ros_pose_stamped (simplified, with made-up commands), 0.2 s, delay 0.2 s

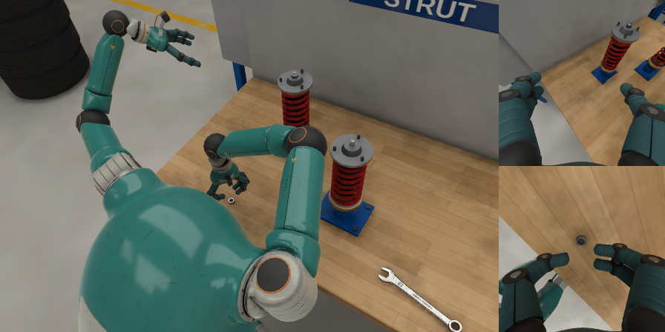R 330 181 48, 0 -1 -100, 92 -40 1, 32, tips 0 -26 130, 12 24 130, -12 24 130. L 524 443 383, 65 -45 -61, -57 -82 -1, 118, tips 0 68 145, 12 -67 146, -12 -67 147. Base. Camera -118 -428 1076, 43 47 -77, 63 -76 -12
right_pose: {position: {x: 0.3298, y: 0.1808, z: 0.0478}, orientation: {x: 0.837, y: 0.547, z: -0.002, w: 0.004}}
right_gripper: {position: 0.0322}
right_thumb: {thumb_x: 0.0000, thumb_y: -0.0257, thumb_z: 0.1296}
right_index: {index_x: 0.0115, index_y: 0.0236, index_z: 0.1303}
right_middle: {middle_x: -0.0115, middle_y: 0.0236, middle_z: 0.1304}
left_pose: {position: {x: 0.5243, y: 0.4428, z: 0.3835}, orientation: {x: 0.856, y: -0.272, z: 0.420, w: 0.130}}
left_gripper: {position: 0.1181}
left_thumb: {thumb_x: 0.0000, thumb_y: 0.0679, thumb_z: 0.1450}
left_index: {index_x: 0.0115, index_y: -0.0674, index_z: 0.1464}
left_middle: {middle_x: -0.0115, middle_y: -0.0674, middle_z: 0.1465}
base: {forward: 0.0000, left: 0.0000, turn_left: 0.000}

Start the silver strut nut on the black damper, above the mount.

right_pose: {position: {x: 0.3308, y: 0.1823, z: 0.0383}, orientation: {x: 0.833, y: 0.554, z: -0.001, w: 0.004}}
right_gripper: {position: 0.0324}
right_thumb: {thumb_x: 0.0000, thumb_y: -0.0255, thumb_z: 0.1295}
right_index: {index_x: 0.0115, index_y: 0.0235, index_z: 0.1300}
right_middle: {middle_x: -0.0115, middle_y: 0.0231, middle_z: 0.1299}
left_pose: {position: {x: 0.5243, y: 0.4427, z: 0.3832}, orientation: {x: 0.856, y: -0.272, z: 0.420, w: 0.131}}
left_gripper: {position: 0.1179}
left_thumb: {thumb_x: 0.0000, thumb_y: 0.0678, thumb_z: 0.1451}
left_index: {index_x: 0.0115, index_y: -0.0673, index_z: 0.1464}
left_middle: {middle_x: -0.0115, middle_y: -0.0673, middle_z: 0.1466}
